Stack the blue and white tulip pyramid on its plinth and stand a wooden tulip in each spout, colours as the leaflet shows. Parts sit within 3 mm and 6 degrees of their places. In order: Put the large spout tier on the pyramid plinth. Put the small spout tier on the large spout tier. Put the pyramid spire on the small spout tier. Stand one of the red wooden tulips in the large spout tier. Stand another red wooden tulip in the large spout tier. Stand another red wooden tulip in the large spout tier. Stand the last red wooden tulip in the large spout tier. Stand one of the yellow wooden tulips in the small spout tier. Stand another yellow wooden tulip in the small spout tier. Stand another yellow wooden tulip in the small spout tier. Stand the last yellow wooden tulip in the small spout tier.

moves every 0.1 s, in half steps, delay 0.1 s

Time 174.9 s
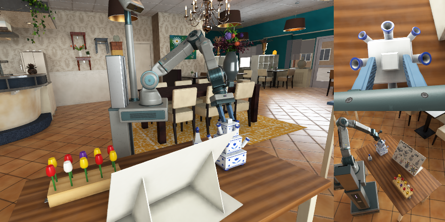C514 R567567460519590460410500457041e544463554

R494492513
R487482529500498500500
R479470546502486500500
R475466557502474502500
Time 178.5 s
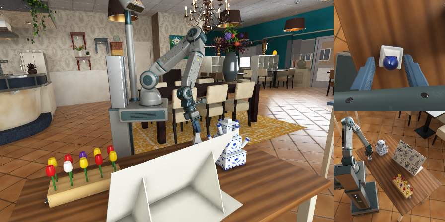C514 R538594507531595508524500403044e542462540

R500500500
hold
R500500500500500500470
hold
hold
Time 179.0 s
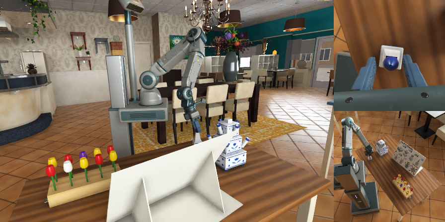C514 R538594506532595508524500403027e542462540

hold
hold
hold
R500484500
R500462498498502500500
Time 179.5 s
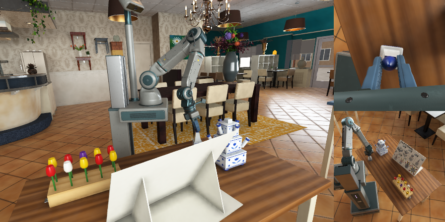C514 R538593506531595508524500403023e542462540

R498432488500512500500
R495410472500522500500
R492402455500530500500
R490406443500534500500e416434516
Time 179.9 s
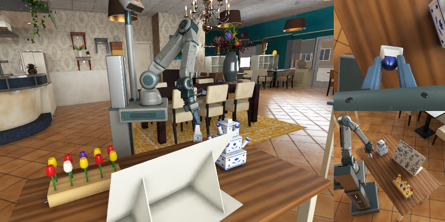C514 R538579503532595504514500401023e530449543

R489416433500536498500e436454515
R490426429498538498500e450468515
R492430430500538500500
R494432432500538500500
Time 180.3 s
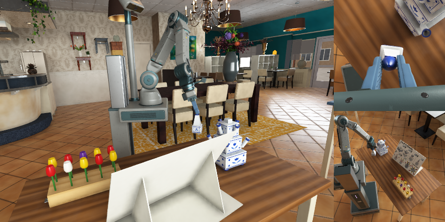C514 R536562489532595496487500401023e515438546

R499434435500538500500
R506434438500538500500
R514432441500538500500
R525430443498538500500e529516529
